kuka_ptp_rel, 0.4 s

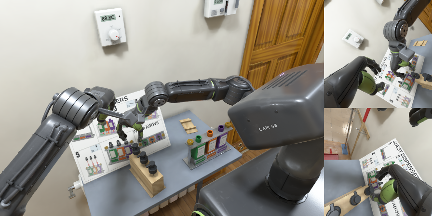R joints 97 5 -83 84 75 -68 38, 485 146 1102, -1 0 -100, 70 71 0, 46, tips 15 16 125, 23 77 126, 7 77 126, -10 40 66, -21 39 60. L joints 122 70 -81 123 88 -66 19, 443 224 1267, 43 1 -90, -73 58 -35, 31, tips 15 -24 124, 24 -70 125, 6 -70 125, -10 -40 66, -21 -39 60. Torso joints 452. Base. Camera -63 295 1625, 73 -37 -58, -48 -87 -4

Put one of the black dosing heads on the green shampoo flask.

R: PTP_REL {A1 -0.27, A2 0.31, A3 -0.93, A4 1.27, A5 -2.05, A6 -0.52, A7 4.18}
R: GRIP(45.5)
L: GRIP(31.5)
